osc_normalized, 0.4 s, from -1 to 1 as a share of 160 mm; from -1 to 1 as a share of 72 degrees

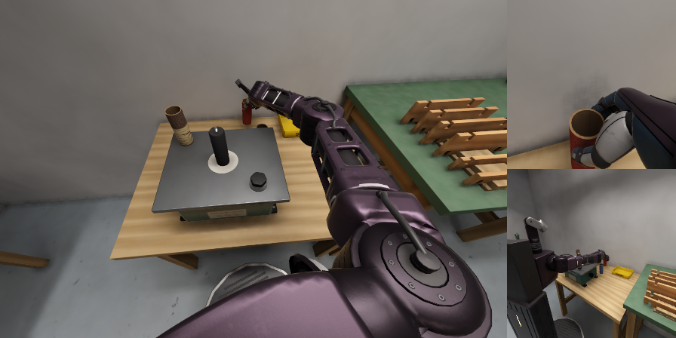R 747 -295 112, 50 33 -80, 55 -84 0, 38, tips 13 13 104, 18 63 106, 3 63 106, -11 57 102, -23 58 92. Base. Head -25 53. Camera 119 -34 549, 54 -25 -80, -42 -91 0

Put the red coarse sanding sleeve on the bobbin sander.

[0.000, -0.003, 0.252, 0.000, 0.000, 0.000, 0.43, 0.000, 0.000, 0.000, 0.000, 0.000, 0.000, 0.000, 0.000, 0.000, 0.000, 0.000, 0.000, 0.000, 0.000, 0.000, 0.000, 0.000, 0.000, 0.000, 0.000]
